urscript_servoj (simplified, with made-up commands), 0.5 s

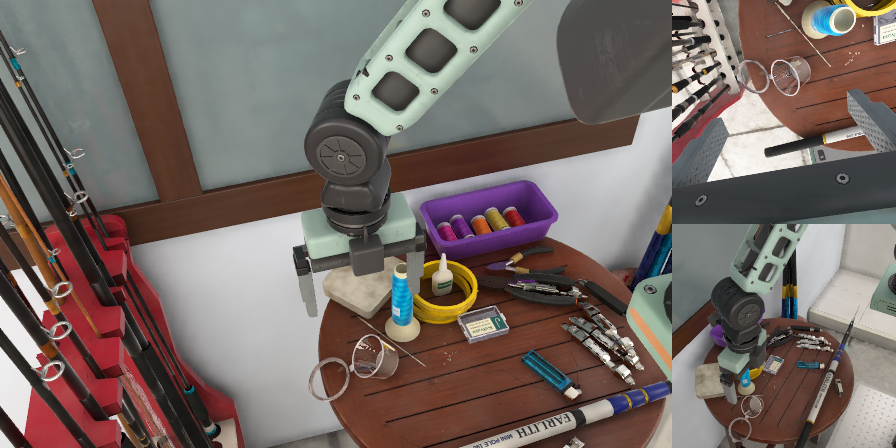R joints -52 36 7 107 -7 37 63, 488 290 160, 1 0 -100, 0 -100 0, 110. Torso joints 507. Camera 9 386 713, 73 -11 -67, -22 -97 -7
servoj([-0.9026, 0.6351, 0.1212, 1.8685, -0.1296, 0.6423, 1.1046])
rq_move(0)
set_torso([0.507])

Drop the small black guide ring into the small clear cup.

servoj([-0.8958, 0.5856, 0.1289, 1.8564, -0.1181, 0.7062, 1.0940])
